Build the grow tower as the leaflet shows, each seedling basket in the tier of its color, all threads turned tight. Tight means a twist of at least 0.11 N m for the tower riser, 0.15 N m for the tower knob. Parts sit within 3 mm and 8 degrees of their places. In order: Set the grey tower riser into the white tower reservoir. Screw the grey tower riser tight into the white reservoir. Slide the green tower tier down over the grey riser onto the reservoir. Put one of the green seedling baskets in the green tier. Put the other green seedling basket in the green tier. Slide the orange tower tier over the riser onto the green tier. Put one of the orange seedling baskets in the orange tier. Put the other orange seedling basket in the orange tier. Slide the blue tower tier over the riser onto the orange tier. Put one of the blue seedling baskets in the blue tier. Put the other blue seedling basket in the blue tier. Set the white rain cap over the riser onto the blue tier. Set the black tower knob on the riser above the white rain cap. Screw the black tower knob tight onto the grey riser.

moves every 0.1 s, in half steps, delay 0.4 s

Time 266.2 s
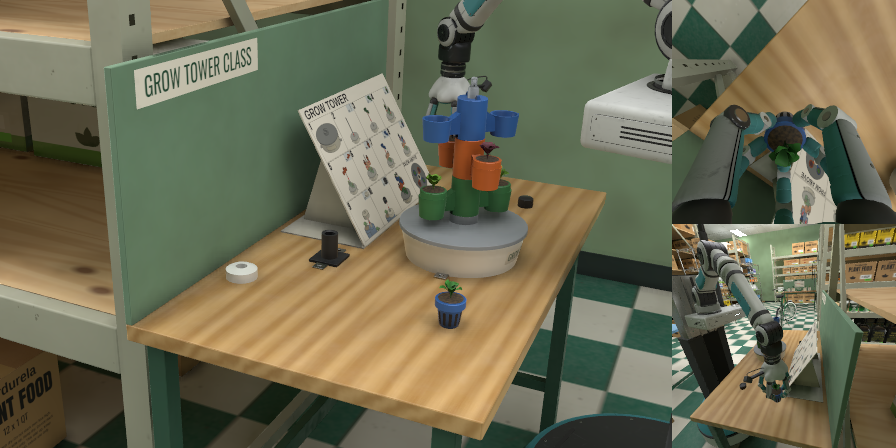C522 R567634738500600501451501413044t500471647i529491647m518526646r482525646l472491646e610509673

R517430393498484500500
R515430393498484500500m487479488r516482489l520507489
R515430393498484500500
R515430393498484500500
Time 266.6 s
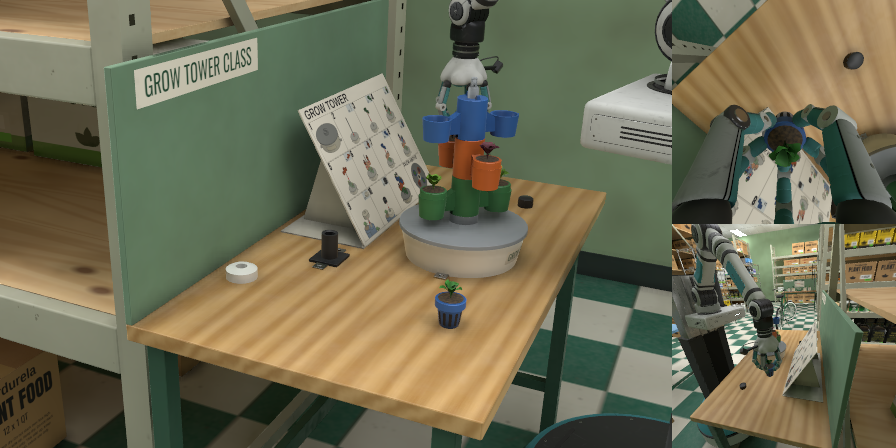C522 R571619716500600501463501407044t500471647i529491647m518526646r482525646l472491646e615488658

R515432393498482500500
R513434392498482500500
R513436390498482500500
R514440388498484500500
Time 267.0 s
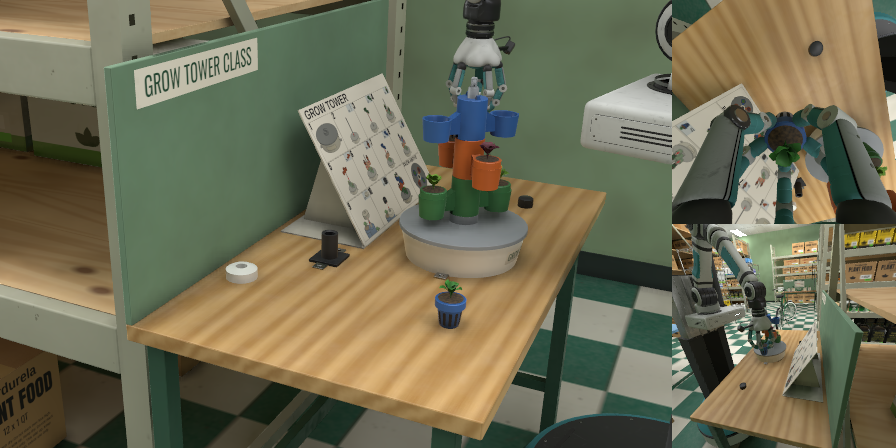C522 R574604693500600501474501403044t500471647i529491647m519526646r483525646l472491646e623473640

R512444386498484500500i477509488m487479489r515481489l520506490
R510450385498484500500
R506458384498484500500
R504470396498484500500
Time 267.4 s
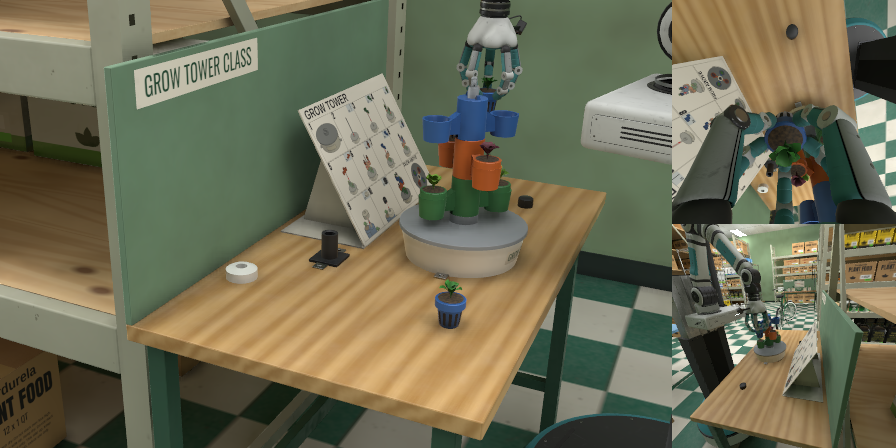C522 R576591669500600501487501401044t500471647i529490647m519526646r483525646l472491646e636464621

R501482416496488499500
R500492438496492499500
R497496458498494500500
R497498477
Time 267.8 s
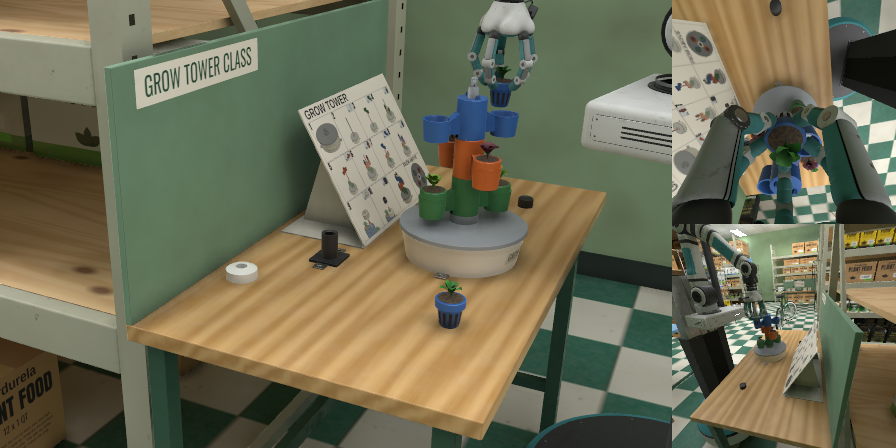C522 R578581645500600502498502400045t500472646i529491647m519526647r483525646l473491646e652461607

R500498490i477510488l521505489
R501498496
hold
hold
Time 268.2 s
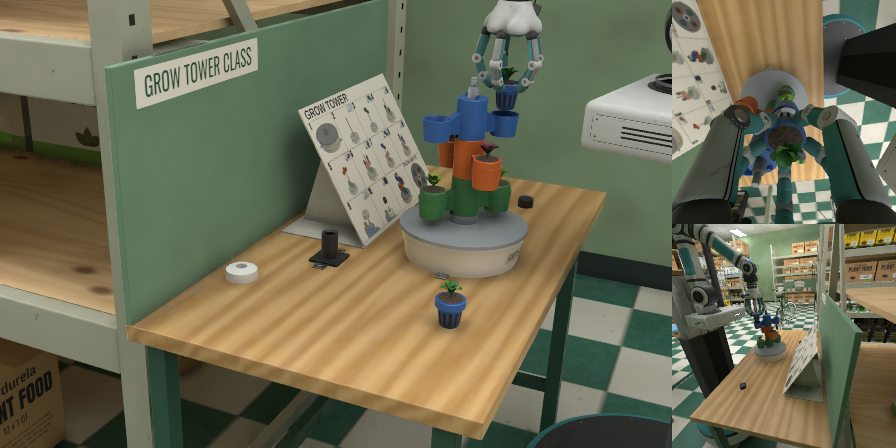C522 R578580633500600501504501400045t500472646i529491647m519526647r483525646l473491646e659461605

hold
hold
hold
R503500505
hold
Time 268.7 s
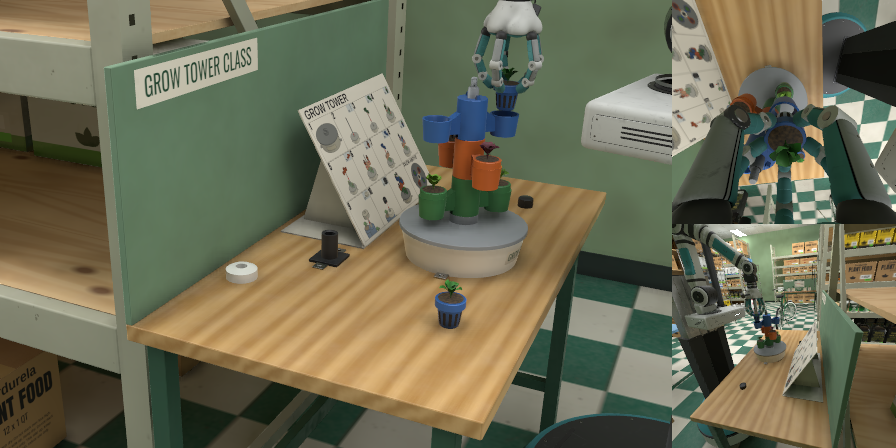C522 R578580632500600501504501400045t500472646i529491647m519526647r483525646l473491646e659461605

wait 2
R502512500
R501528502
R501538502
R500540502
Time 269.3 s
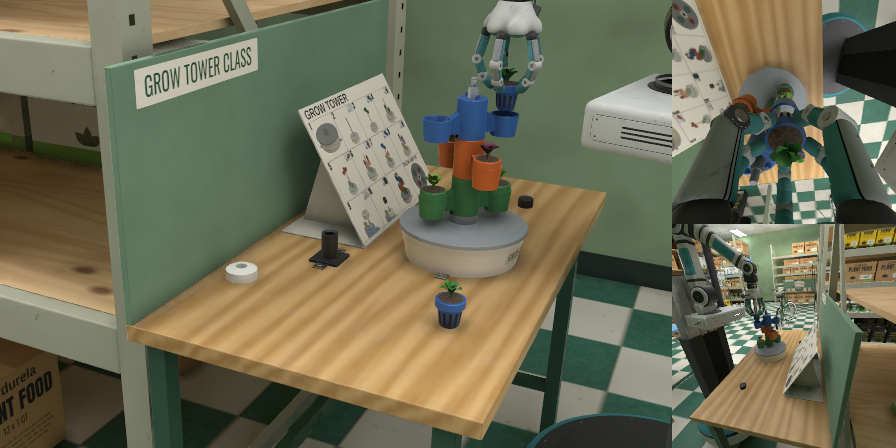C522 R578580632500600501504501400045t500472646i529491647m519526647r483525646l473491646e659461605

R502534500i477511488m486479488l520505490
R504526501
R504514501
R501506502
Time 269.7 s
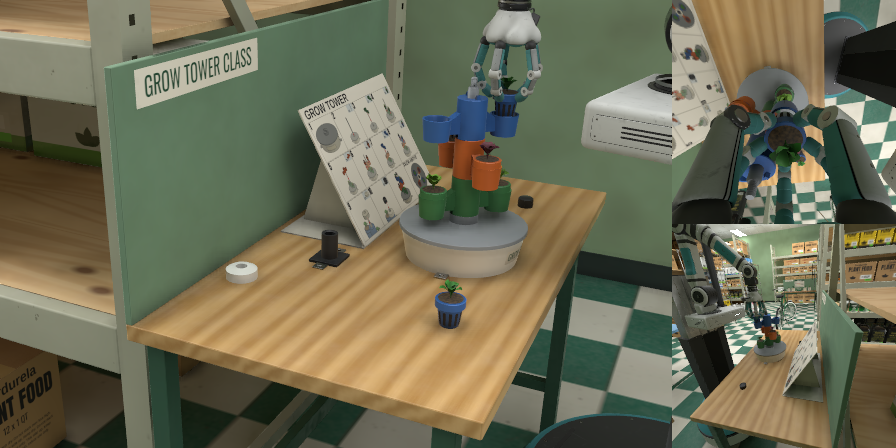C522 R578585632500600500504500400045t500472646i529491647m519526647r483525646l473491646e655461606

hold
hold
Rt501512495i482508492m490483492r512486493l515504493
R502498500t500504499i494503498m496494498r504495498l505501498
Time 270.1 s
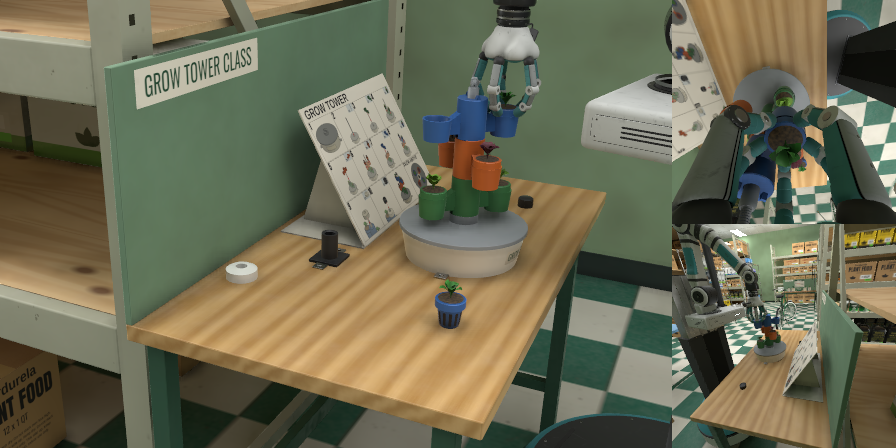C522 R578591632500600500504500400045t500472646i529491647m519526646r482525646l473491646e650461608

Rt500499500i501500500m500501500r500500501l499500500
Rr500501500
Rm500500499
R501496502t500500499i500500499m500500499r500501499l500500499
R501478502t500497500i502499500m502502500r498502500l498499500
R502454500t500492500i506498500m504505500r496505500l493498500
R504422491500508500500t500489500i509497500m506508500r494508500l490497501
